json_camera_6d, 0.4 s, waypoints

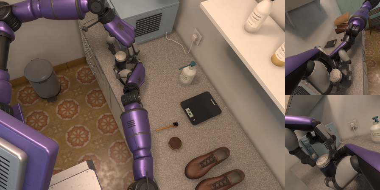R -128 -196 1510, -60 -41 69, 77 -53 35, 65, tips 25 34 218, 42 124 219, 11 124 219, -17 75 98, -39 73 89. L -126 -243 1432, -10 46 88, -93 -37 9, 70, tips 27 -32 218, 41 -128 219, 11 -128 219, -18 -74 100, -39 -72 91. Camera 1344, 8 -46 -88
{"right": {"position": [-0.128, -0.196, 1.510], "rotation": [-0.221, -0.742, -0.633, 0.771, -0.531, 0.353], "gripper": 0.065, "thumb": [0.025, 0.034, 0.218], "index": [0.042, 0.124, 0.219], "middle": [0.011, 0.124, 0.219], "ring": [-0.017, 0.075, 0.098], "little": [-0.039, 0.073, 0.089]}, "left": {"position": [-0.126, -0.243, 1.432], "rotation": [-0.367, 0.807, -0.463, -0.925, -0.369, 0.090], "gripper": 0.070, "thumb": [0.027, -0.032, 0.218], "index": [0.041, -0.128, 0.219], "middle": [0.011, -0.128, 0.219], "ring": [-0.018, -0.074, 0.100], "little": [-0.039, -0.072, 0.091]}}

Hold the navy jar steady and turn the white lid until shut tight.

{"right": {"position": [-0.127, -0.195, 1.511], "rotation": [-0.217, -0.740, -0.636, 0.777, -0.525, 0.346], "gripper": 0.050, "thumb": [0.027, 0.072, 0.209], "index": [0.039, 0.104, 0.215], "middle": [0.010, 0.106, 0.213], "ring": [-0.018, 0.075, 0.098], "little": [-0.038, 0.073, 0.089]}, "left": {"position": [-0.125, -0.242, 1.432], "rotation": [0.088, 0.889, -0.450, -0.993, 0.041, -0.112], "gripper": 0.074, "thumb": [0.027, -0.032, 0.218], "index": [0.041, -0.132, 0.219], "middle": [0.011, -0.132, 0.219], "ring": [-0.018, -0.071, 0.109], "little": [-0.036, -0.068, 0.102]}}
